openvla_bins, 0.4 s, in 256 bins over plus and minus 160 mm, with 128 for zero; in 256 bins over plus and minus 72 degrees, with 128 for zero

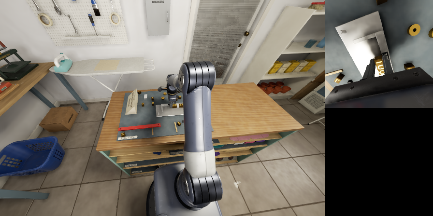R 64 -25 835, -1 66 75, -9 -75 66, 23. Base. Head -6 49. Camera 655, 0 -66 -75

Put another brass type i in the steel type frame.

128 129 129 129 128 128 88 128 128 128 128 128
